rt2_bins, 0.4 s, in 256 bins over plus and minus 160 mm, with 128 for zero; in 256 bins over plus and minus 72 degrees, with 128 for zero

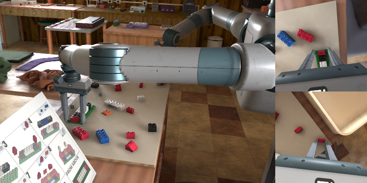R 470 -382 34, 13 -11 -99, -66 -75 0, 30. L 725 124 37, 0 0 -100, 100 7 0, 58. Base. Camera 254 974 580, 23 -89 -41, -96 -26 3

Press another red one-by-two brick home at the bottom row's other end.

0 147 151 158 128 128 149 214 115 134 155 128 128 97 139 128 128 128
